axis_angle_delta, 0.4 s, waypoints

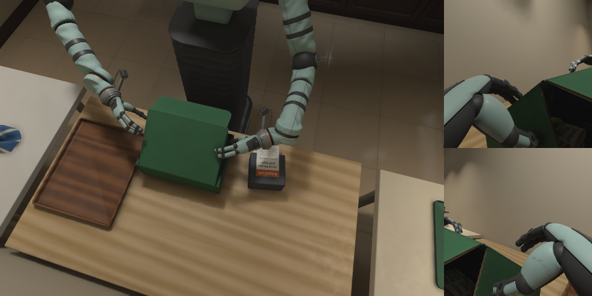R 535 -80 173, 8 81 -58, 83 27 49, 64, tips 14 3 105, 17 79 105, 3 79 105. L 536 196 152, 4 -81 -59, -83 30 -47, 56, tips 11 -6 104, 20 -75 105, 6 -74 105. Base. Camera 846 294 903, -37 -12 -92, -27 96 -2

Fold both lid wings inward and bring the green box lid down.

right position: -2.6 -1.8 4.0; rotation: -0.88 0.17 -0.43 15.2; gripper: 6.6; thumb: -0.1 -0.2 0.0; index: 0.0 0.0 0.0; middle: 0.0 0.0 0.0
left position: 0.2 0.1 0.2; rotation: 0.76 0.43 -0.49 7.9; gripper: 7.2; thumb: 0.3 0.9 0.0; index: 0.0 -0.5 0.0; middle: 0.0 -0.7 0.0
base: 0.0 0.0 0.0
